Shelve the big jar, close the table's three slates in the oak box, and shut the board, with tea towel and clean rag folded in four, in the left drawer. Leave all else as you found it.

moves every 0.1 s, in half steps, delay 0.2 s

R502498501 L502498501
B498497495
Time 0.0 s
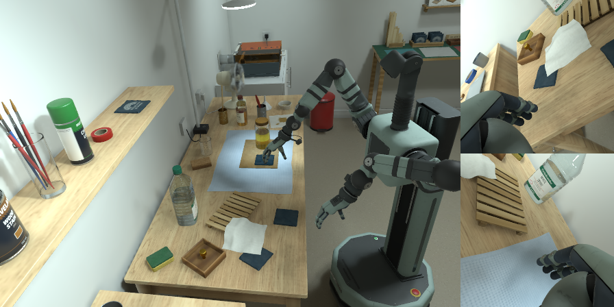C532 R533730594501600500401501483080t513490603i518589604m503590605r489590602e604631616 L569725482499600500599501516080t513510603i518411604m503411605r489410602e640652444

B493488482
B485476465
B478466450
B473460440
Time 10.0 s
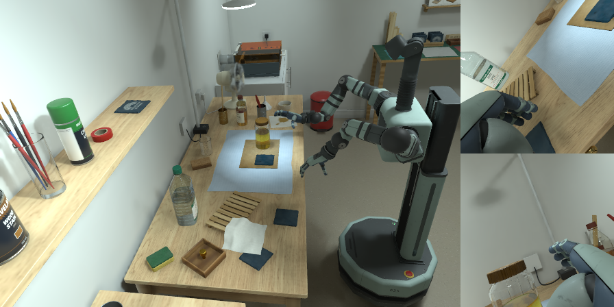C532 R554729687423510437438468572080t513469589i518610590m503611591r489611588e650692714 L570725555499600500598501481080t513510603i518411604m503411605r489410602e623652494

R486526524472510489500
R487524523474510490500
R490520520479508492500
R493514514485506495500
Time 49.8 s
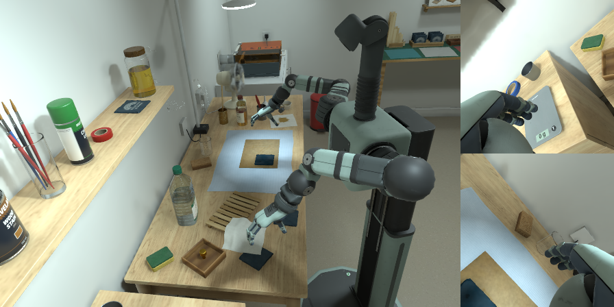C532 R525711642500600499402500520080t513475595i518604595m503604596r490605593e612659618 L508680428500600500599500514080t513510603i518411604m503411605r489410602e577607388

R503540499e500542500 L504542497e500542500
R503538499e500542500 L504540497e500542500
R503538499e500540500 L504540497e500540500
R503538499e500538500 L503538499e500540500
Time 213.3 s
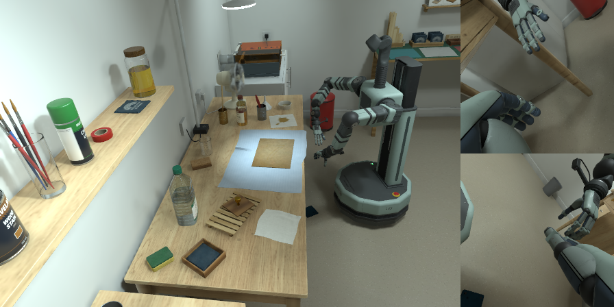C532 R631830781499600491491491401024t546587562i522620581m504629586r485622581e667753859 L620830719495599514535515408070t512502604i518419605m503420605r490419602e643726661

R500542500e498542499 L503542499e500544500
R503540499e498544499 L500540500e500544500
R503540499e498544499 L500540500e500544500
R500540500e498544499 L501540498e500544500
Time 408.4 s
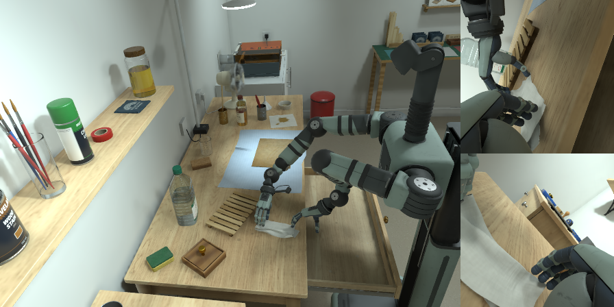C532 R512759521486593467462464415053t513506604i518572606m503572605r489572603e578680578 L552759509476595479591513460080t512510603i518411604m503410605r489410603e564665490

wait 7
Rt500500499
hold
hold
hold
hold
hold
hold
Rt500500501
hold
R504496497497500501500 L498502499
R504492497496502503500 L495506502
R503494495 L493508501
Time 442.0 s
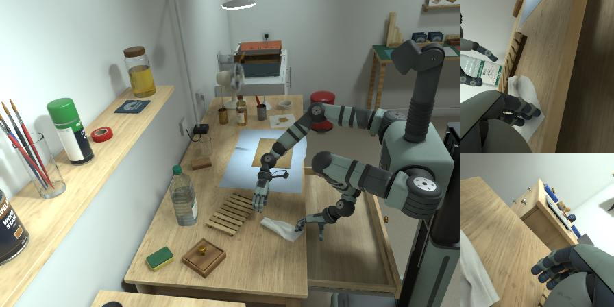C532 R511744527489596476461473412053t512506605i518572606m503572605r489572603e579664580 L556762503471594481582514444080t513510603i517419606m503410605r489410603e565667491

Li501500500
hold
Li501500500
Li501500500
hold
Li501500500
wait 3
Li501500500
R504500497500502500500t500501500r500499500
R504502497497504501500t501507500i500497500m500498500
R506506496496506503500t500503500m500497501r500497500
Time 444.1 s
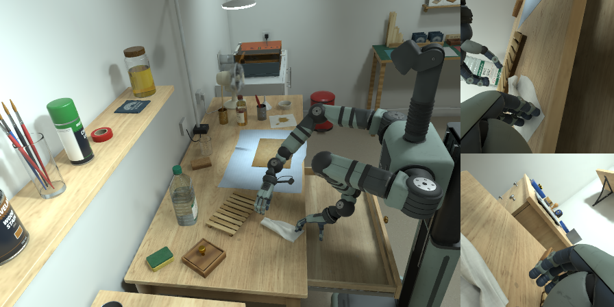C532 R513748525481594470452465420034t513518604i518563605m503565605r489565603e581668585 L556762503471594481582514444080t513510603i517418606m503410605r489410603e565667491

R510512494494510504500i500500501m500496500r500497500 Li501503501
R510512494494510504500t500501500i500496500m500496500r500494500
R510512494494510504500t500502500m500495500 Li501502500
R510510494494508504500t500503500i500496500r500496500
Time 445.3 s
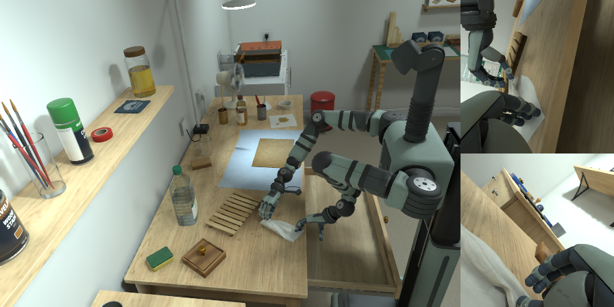C532 R516756523472589464444454431015t513527604i518553605m503555605r489556603e583678587 L556762503471594481582514444080t513510603i517419606m503410605r489410603e565667491

hold
Li501503501
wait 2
Li501502500
hold
Li501501500
hold
Li501502501
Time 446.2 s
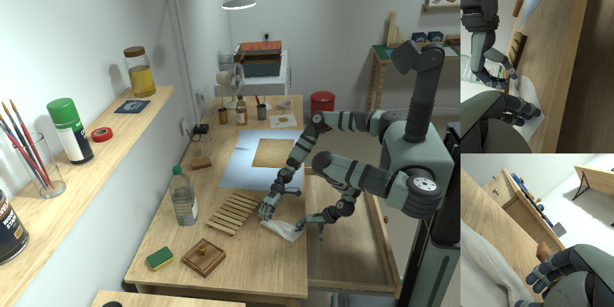C532 R516757523472589464445454430019t512524604i518555605m503556605r489556603e583678587 L556762503471594481582514444080t513510603i518419606m503410605r489410603e565667491

hold
hold
hold
Li500501500
hold
Li501500500
Li501500500
hold
Li501500500
hold
Li501500500
hold
hold
hold
Li501500500
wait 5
Li501501500
hold
hold
hold
Li501503501
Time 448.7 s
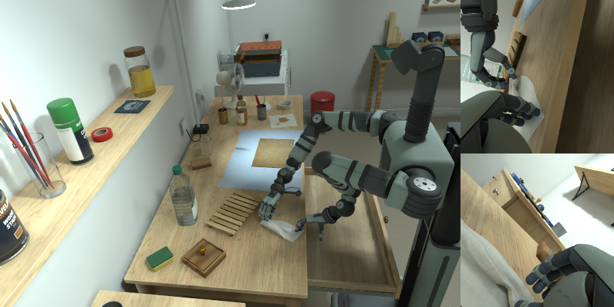C532 R516757523472589464444454430019t512524604i518555605m503556605r489556603e583678587 L556762503471594481582514444080t513510603i517419606m503410605r489410603e565667491

Li501502501
Li501504501
Li501503501
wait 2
Li501502500
hold
Li501501500
hold
Li501502501
Rt500498500i500502500m500502500r500502500
R503500499t500497500i500503500r500503500 Li501502500
Ri500502500r500502500
R503502499t500496500i500504500m500504500r500504500 Li501501500
Li501502501
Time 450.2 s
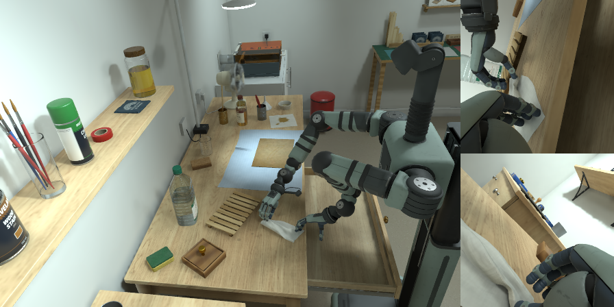C532 R516757523472589464445454430023t512522604i518557605m503557605r489558603e583678587 L556762503471594481582514444080t513510603i517419606m503410605r489410603e565667491

R501504498
R501506498
R501506498
R501506498 Li501501500
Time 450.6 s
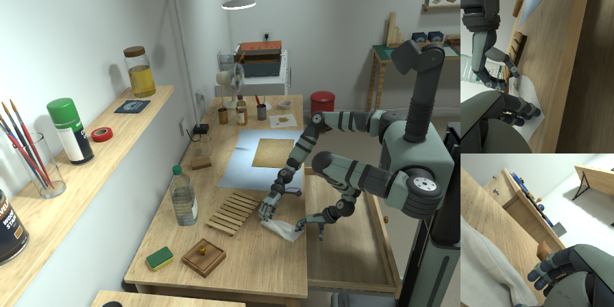C532 R516758524472589464445454430029t512519604i518561605m503561606r489561603e583679587 L556762503471594481582514444080t513510603i517419606m503410605r489410603e565667491

R500504496
R497500492 Li501500500
R497498492
R498498495
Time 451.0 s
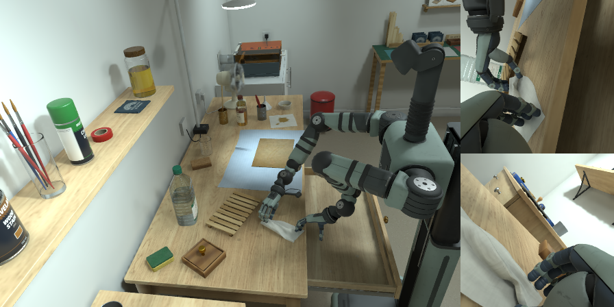C532 R516759523472589464445454430029t512519604i518561605m503561606r489561603e583680586 L556762503471594481582514444080t513510603i517419606m503410605r489410603e565667491

R498500495
R496500494 Li500500499
hold
R502498496 Li501499500
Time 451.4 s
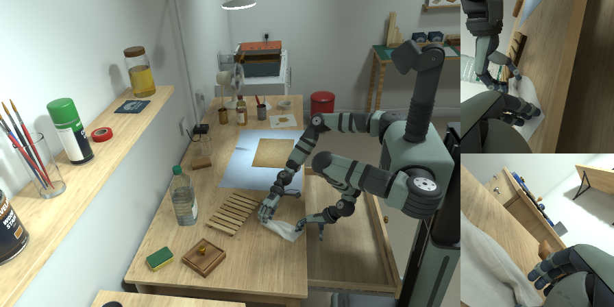C532 R515759522472589464445454430029t512519604i518561605m503561606r489561603e582680585 L556762503471594481582514444080t513510603i517418606m503410605r489410603e565667491

Li501500500
Li501501501
Li501502501
Li501503501
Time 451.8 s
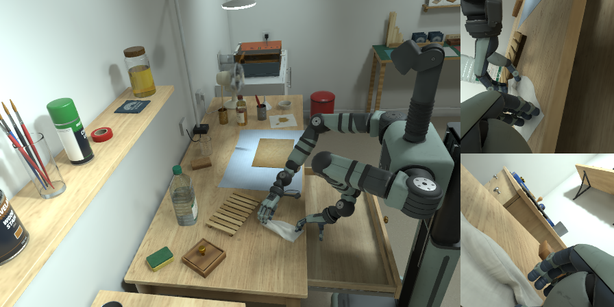C532 R515759522472589464444454430029t512519604i518561605m503561606r489561603e582680585 L556763503471594481582514444080t513510603i517417606m503410605r489410603e565667491

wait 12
Li500502500
hold
hold
hold
Li501503501
Li501504501
hold
Li501505501
hold
hold
Li500505501
Li500505501
hold
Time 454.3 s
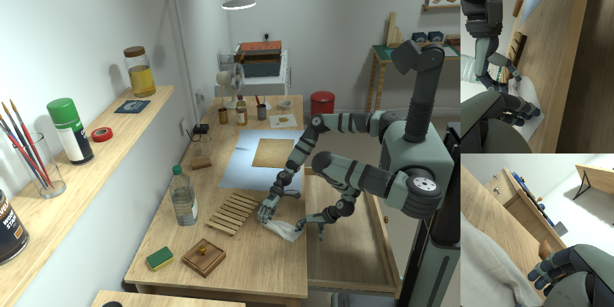C532 R515759522472589464445454430029t512519604i518561605m503561606r489561603e582680585 L556762503471594481582514444080t513510603i517419606m503410605r489410603e565667491

hold
hold
hold
hold
hold
Li501504501
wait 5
Li501503500
hold
hold
Li501504501
hold
Li501505501
Li501504501
R501500498
hold
R501500498 Li501503500
R501502498
hold
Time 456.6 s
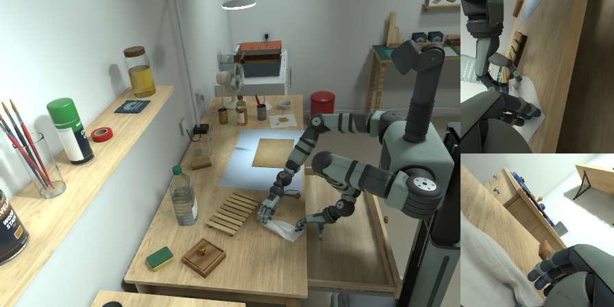C532 R515759522472589464445454430029t512519604i518561605m503561606r489561603e582680585 L556762503471594481582514445080t513510603i518420606m503410605r489410603e565667491

Rt501499500
R502502496506500496500
R500502496513500491500
R498502495518500486500t501498501 Li500504501
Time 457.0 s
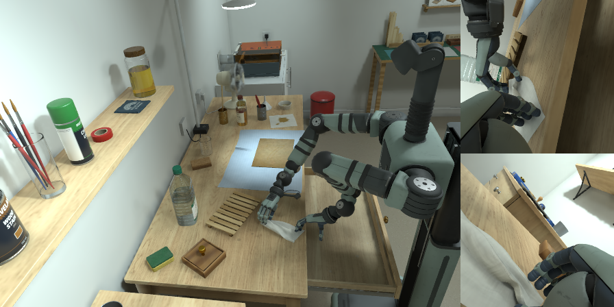C532 R515760522473590466444456430028t512520604i518561605m503561606r489561603e582680585 L556762503471594481582514445080t513510603i518419606m503410605r489410603e565667491

R499502493519500484500t501496501i500501500m500501500r500501500
R499502493518502486500t501495501i500502500r500502500 Li500505501
R497502492518502486500i500501500r500500499
R496502494518500486500t501492500i500503500m500503500r500503500
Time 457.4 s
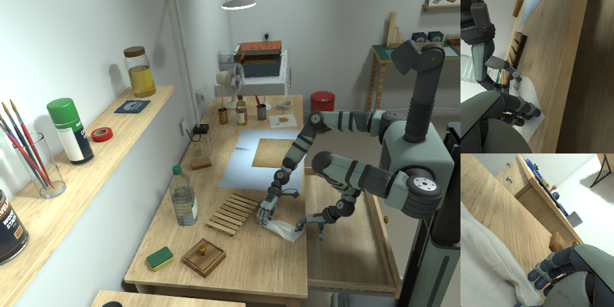C532 R514760521482596478440471425030t513519604i518561605m503562606r489562603e579673580 L556762503471594481582514444080t513510603i517420606m503410605r489410603e565667491

R496504494517500488500t500494500i500499500m500500499r501500500 Li501505501
R497502492514500489500t500491500i500503500m500503500r500504500
R497502492511500490500t500494500i500501500m500501500r500501500
R496502494510500494500t500491500i500505500m500504500r500504500 Li500506501
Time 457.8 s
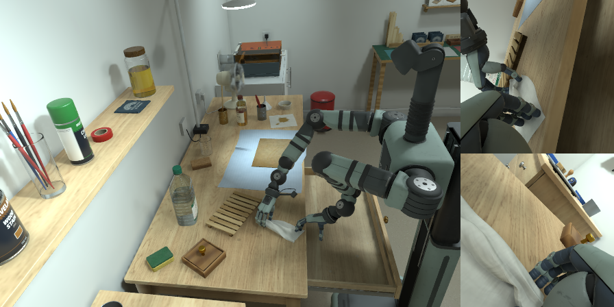C532 R514761521492599489438487423035t513514604i518563605m503563605r490563602e576669574 L556762503471594481582514444080t513510603i517420606m503410605r489410603e565667491

R497500496506500496500t500495500i500501500m500501500r500501500
R498500495504500495500t500493500i500504500m500504500r500504500
R498502495504500497500t500496500i500502500m500502500r500502500
R498502495503500499500t500494499i500505500m500505500r500505500 Li501505501
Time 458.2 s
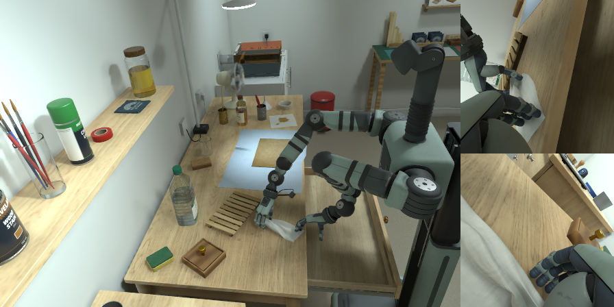C532 R513761520497600495438494422045t513508604i518566605m503566605r490566602e574668570 L556762503471594481582514444080t513510603i517421606m503410605r489410603e565667491

R500502496503500499500t499497500i500503500m500503500r500503500
R500502496503500499500t499495499i500505500m500505500r500505500 Li501504501
R498502495503500499500 Li501503501
Rt500497500
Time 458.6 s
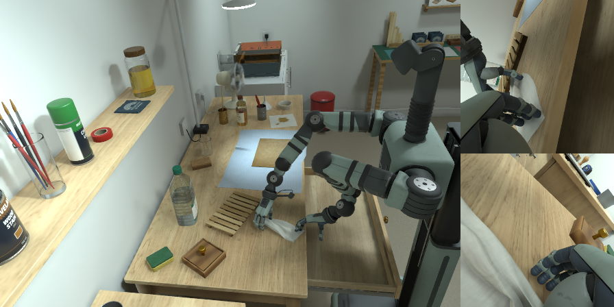C532 R513762519498600497438496422054t513503604i518571605m503570605r489571602e574668568 L556762503471594481582514444080t513510603i517421607m503410605r489410603e565667491

R501502498t500499500
Rt500501501 Li501502500
Rt500502500 Li501501500
Rt500503501 Li501500499
Li501499500
Rt500504501 Li501499500
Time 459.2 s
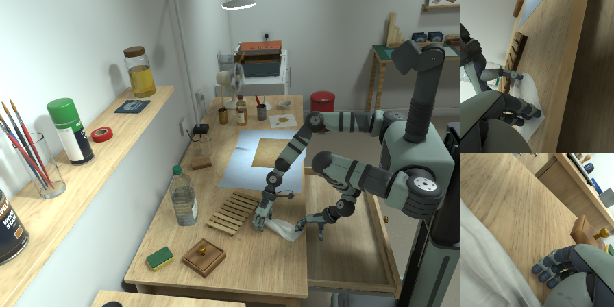C532 R512762519498600498438497422058t513502604i518573605m503573605r489573602e573668567 L556762503471594481582514444080t513510603i517420606m503410605r489410603e565667491

hold
Rt499505500
hold
Rt499505500 Li501500500
Rt500505500
Li501499500
Rt500505500
hold
Li501500500
hold
hold
Rt501503500 Li501500499
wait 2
Li501500500
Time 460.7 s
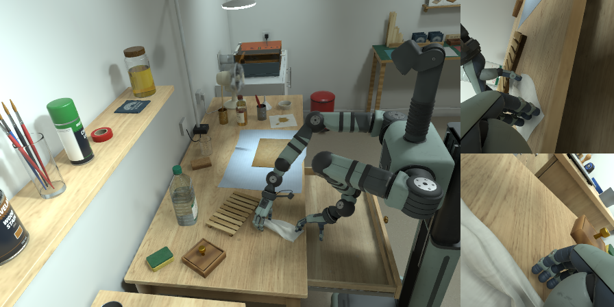C532 R512762519498600498438498422054t512506604i518573605m503573605r489573602e573668567 L556762503471594481582514444080t513510603i518417605m503410605r489410603e565667491

Li501502501
Rt501502500 Li501503501
Li500504502
Li500505501
Li500506501
Li500504501
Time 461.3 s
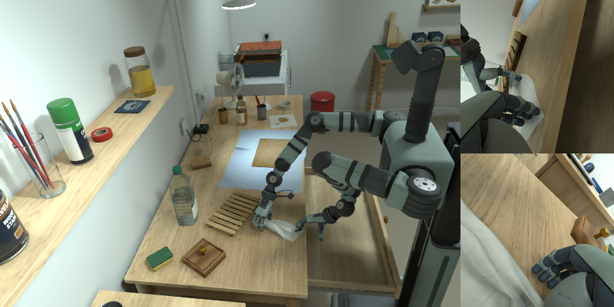C532 R512762519498600498438497422054t513507604i518573605m503573605r489573602e573668567 L556762503471594481582514444080t513510603i517419606m503410605r489410603e565667491

Li500504501
Rt501501500
Li501503500
hold
Li501502500
Rt501501501 Li500503501
Li500504501
hold
Li500503500
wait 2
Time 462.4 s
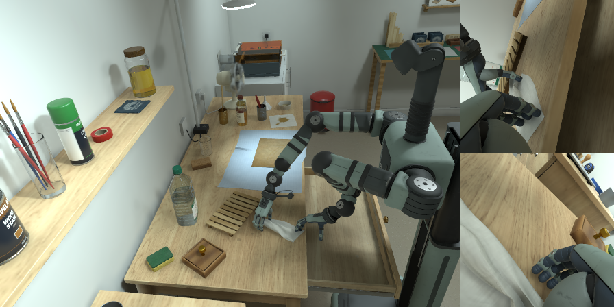C532 R512762519498600498438497422054t513506605i518573605m503573605r489573602e573668567 L556762503471594481582514444080t513510603i517419606m503410605r489410603e565667491

hold
Li501503501
hold
Rt501500499 Li501504501
Li500505501
Li500504501
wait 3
Li501503500
R501498498500500500500t501500501 Li501502500
R501492498
R504480497t500502501i500499500
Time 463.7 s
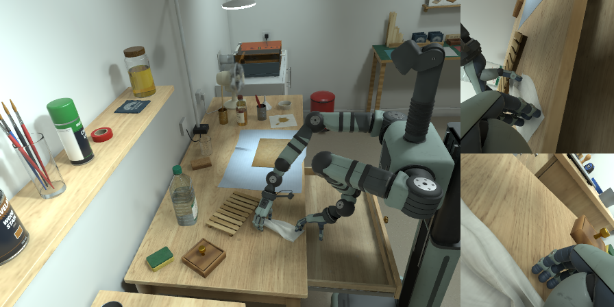C532 R512762519498600498438498422054t513506604i518573605m503573605r489573602e573668567 L556762503471594481582514444080t513510603i517420606m503410605r489410603e565667491

R505472498496500503500t500502500i500498500m500499500r500499500 Li501503501
R506472501494500504500t499499500i500499500r500500499
R507478503494500504500t499502500i500498500m500497500r500497500
R506478505495500506500t500503500i500497500m500499500r500494500 Li500502500
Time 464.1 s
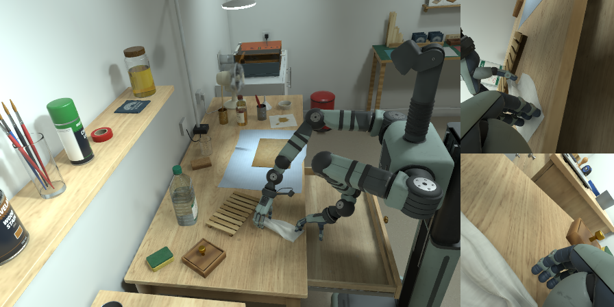C532 R513757519497600496438495422052t513507605i518572605m503572605r489573602e574664569 L556762503471594481582514444080t513510603i518420606m503410605r489410603e565667491

R507484503496500505500t501515499i500491500m500496500r500494500
R505492503t500501500i500497500r500498500 Li500501500
R505498503499500502500t500502500i500496500m500495500r500497500 Li500502501
R509498504499500502500t499500500m500499500r500496500 Li501501500
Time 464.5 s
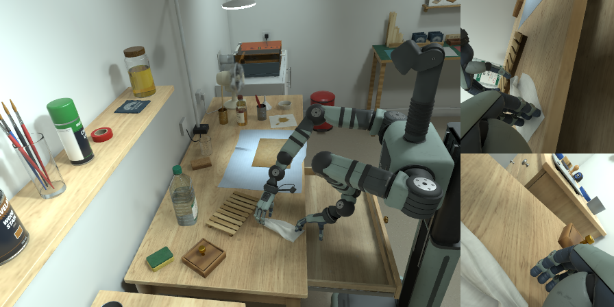C532 R514754520494600493438491422039t513515605i518566605m503569605r489567602e576662573 L556762503471594481582514444080t513510603i517420606m503410605r489410603e565667491

R512498503497500501500t500514498i500492499m500497499r500494500
R512500503t500502500i500497500m500497500r500498500 Li501501500
R512500503t500503500i500496500m500495500r500496500
R512498503499500502500t500500501i500497501m500495501r500495500 Li501503501
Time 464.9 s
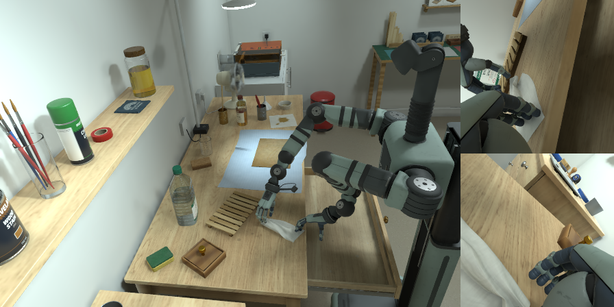C532 R516754521493599491438489422030t513520604i518561605m503566605r489563602e577662575 L556762503471594481582514444080t513510603i517419606m503410605r489410603e565667491

R511498505t500503500i500496500m500495500
R511500505497500501500t500504500i500495500m500495500r500495500
R512500503t500505500i500494500m500494500r500495500 Li501502500
R512500503499500502500t500505500m500495500r500495500
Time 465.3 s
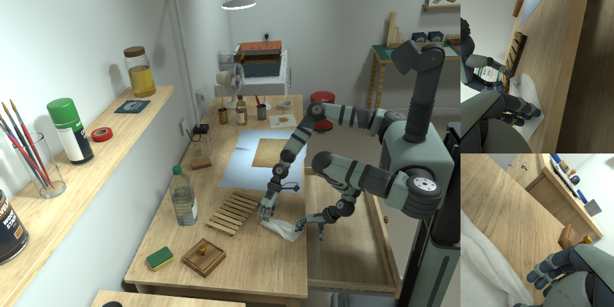C532 R518754522492599490438488423025t513521605i518558605m503560605r490558602e578661577 L556762503471594481582514445080t513510603i517420606m503410605r489410603e565667491

R510498503t500504500i500495500m500495500r500495500
R510498503499500502500t500505500i500494500m500494500r500495500 Li500503501
R510498503t500505500i500494500m500495500r500495500 Li500504501
R508498502t500505500i500495500m500495500r500495500
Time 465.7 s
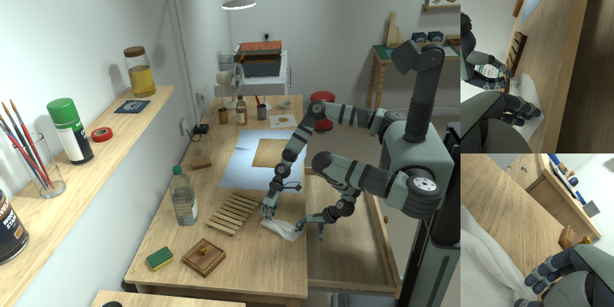C532 R520754523491599490438486423014t513526605i518551606m503553605r489552602e579661579 L556762503471594481582514445080t513510603i517420606m503410605r489410603e565667491

R505504503t500504500i500498500 Li501502500
R504512502t500510497i500494498m500496499
R503518499t500501500i500499500m500498500
R503518499t500505498i500497499m500498499 Li501504501
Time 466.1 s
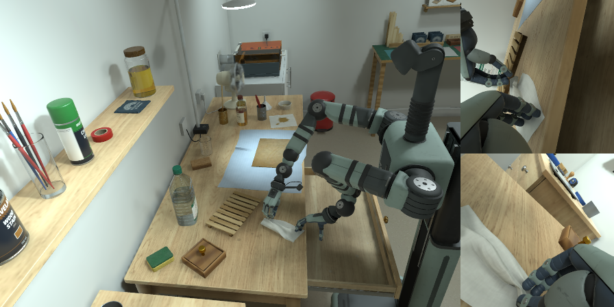C532 R521755524491599489438486423003t513532604i518546605m503548605r489547602e579661580 L556762503471594481582514444080t513510603i517420606m503410605r489410603e565667491

R503520499t501509497i499495498m500497499
R503518499t500498501i500501500m500499500
R501514498
R499506497m500501501 Li500503501
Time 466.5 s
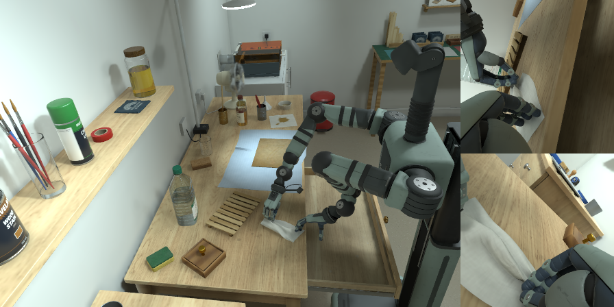C532 R521760524491599489438486423000t513536603i517545605m503545604r490547602e578665579 L556762503471594481582514445080t513510603i517420606m503410605r489410603e565667491

R498500495
R496498489
R494500488 Li501502500
R494500488 Li501501500
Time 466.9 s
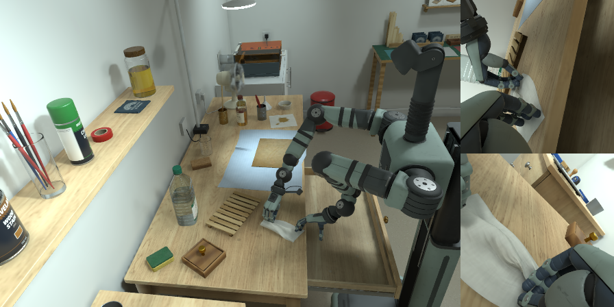C532 R520760523491599489438486423001t513532605i518546605m503546605r490547602e578666578 L556762503471594481582514444080t513510603i517420607m503410605r489410603e565667491

R495500491 Li501500500
R496500494
hold
Li501500500
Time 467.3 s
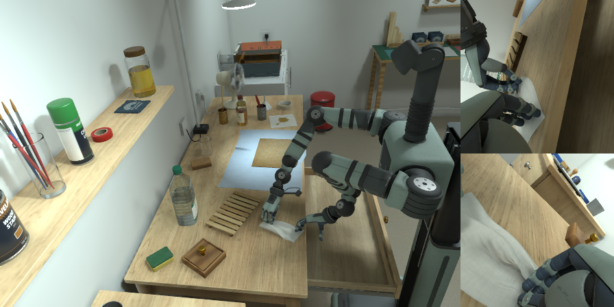C532 R519761522491599489438486423001t513532605i518546605m503546605r490547602e577666577 L556762503471594481582514445080t513510603i517419606m503410605r489410603e565667491

R501498498
hold
Li501499500
hold
hold
hold
Li501500500
hold
hold
hold
Li501500500
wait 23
Li500501500
hold
hold
Li501501500
hold
Li501502500
Li501502501
Li501503501
Li501504501
hold
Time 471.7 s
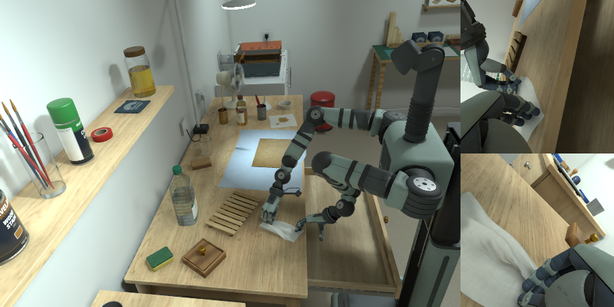C532 R519761522491599489438486423001t513532605i518546605m503546605r490547602e577666577 L556762503471594481582514445080t513510603i518418606m503410605r489410603e565667491

hold
R500500496 Li500504501
R497498492 Li500505501
R495498491
R493498492
R493500492
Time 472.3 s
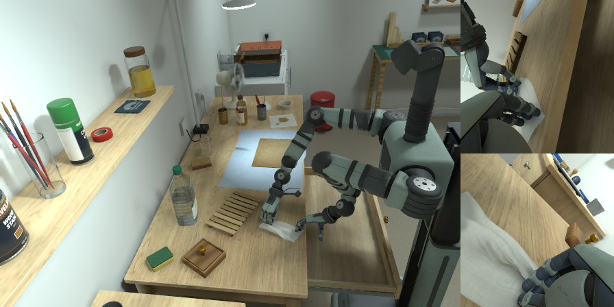C532 R518761521491599489438486423001t513532605i518546605m503546605r490547602e577667576 L556762503471594481582514445080t513510603i517419606m503410605r489410603e565667491

R495498493
R498498495
hold
hold
